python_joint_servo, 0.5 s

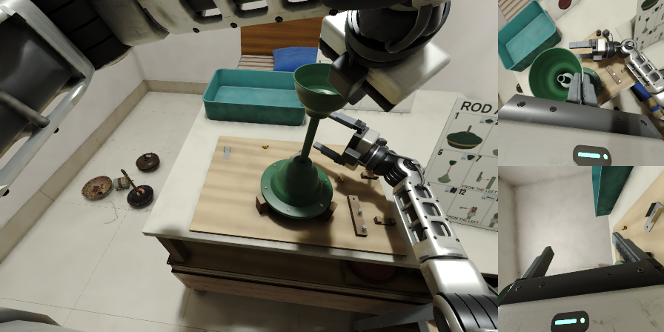R joints 24 17 -9 71 -69 54 -3, 585 -126 152, 54 84 6, 10 1 -99, 110. L joints 101 3 -76 103 -115 96 48, 419 -101 355, 60 -18 -78, -64 -69 -33, 4. Torso joints 463. Base. Head 8 49. Camera 117 11 513, 65 10 -75, 15 -99 0
right.servo_j([0.414, 0.301, -0.159, 1.244, -1.197, 0.945, -0.058])
right.gripper.move(0.110)
left.servo_j([1.763, 0.044, -1.329, 1.804, -2.002, 1.684, 0.846])
left.gripper.move(0.004)
torso.move(0.463)
base.move(0.000, 0.000, 0.000)
head.move(0.146, 0.851)

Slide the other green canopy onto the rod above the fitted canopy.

left.servo_j([1.649, 0.059, -1.459, 1.874, -2.136, 1.611, 0.926])
left.gripper.move(0.000)
head.move(0.144, 0.850)
